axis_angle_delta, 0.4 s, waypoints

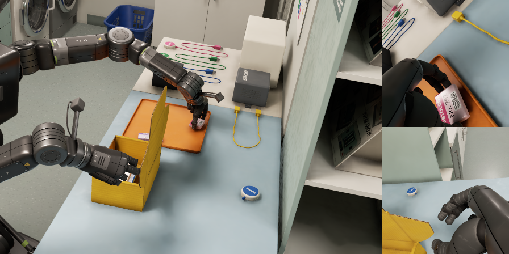R 631 -117 1104, -9 74 -67, 99 13 0, 30, tips 15 24 124, 23 69 125, 7 70 125, -10 40 66, -21 39 59. L 574 533 888, 0 2 -100, 8 -100 -2, 55, tips 15 -9 124, 24 -78 125, 7 -79 125, -10 -40 66, -21 -39 59. Base. Camera 1134 -1016 1853, -30 80 -52, 90 42 12

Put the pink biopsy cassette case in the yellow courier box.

right position: 0.0 0.0 0.0; rotation: 0.98 -0.17 -0.12 0.1; gripper: 3.0; thumb: 0.0 0.0 0.0; index: 0.0 0.0 0.0; middle: 0.0 0.0 0.0; ring: 0.0 0.0 0.0; little: 0.0 0.0 -0.1
left position: -3.8 -6.2 5.0; rotation: -0.01 0.01 -1.00 16.0; gripper: 3.8; thumb: 0.1 -2.1 -0.2; index: -0.1 1.2 -0.2; middle: -0.1 1.1 -0.2; ring: 0.0 0.0 -0.4; little: 0.1 -0.1 -0.4
base: 0.0 -0.1 0.0
